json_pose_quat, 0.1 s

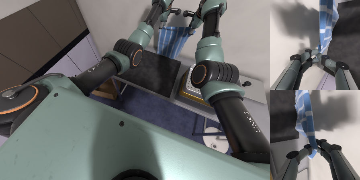R 803 -80 1089, 57 0 -82, 82 0 57, 0, tips 0 -5 145, 12 2 146, -12 4 147. L 803 100 1090, 58 0 -82, -82 -1 -58, 0, tips 0 12 143, 12 1 145, -12 5 143. Base. Camera 115 24 1426, 42 17 -89, 37 -93 0
{"right": {"position": [0.803, -0.080, 1.089], "rotation": [0.212, 0.673, 0.676, 0.213], "gripper": 0.000, "thumb": [0.000, -0.005, 0.145], "index": [0.012, 0.002, 0.146], "middle": [-0.012, 0.004, 0.147]}, "left": {"position": [0.803, 0.100, 1.090], "rotation": [0.214, -0.677, 0.671, -0.213], "gripper": 0.000, "thumb": [0.000, 0.012, 0.143], "index": [0.012, 0.001, 0.145], "middle": [-0.012, 0.005, 0.143]}, "base": [0.000, 0.000, 0.000]}

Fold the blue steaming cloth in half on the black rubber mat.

{"right": {"position": [0.783, -0.079, 1.071], "rotation": [0.185, 0.681, 0.683, 0.187], "thumb": [0.000, 0.022, 0.127], "index": [0.012, -0.017, 0.134], "middle": [-0.012, -0.020, 0.134]}, "left": {"position": [0.782, 0.100, 1.072], "rotation": [0.188, -0.685, 0.678, -0.187], "thumb": [0.000, -0.009, 0.131], "index": [0.012, 0.019, 0.134], "middle": [-0.012, 0.019, 0.135]}}
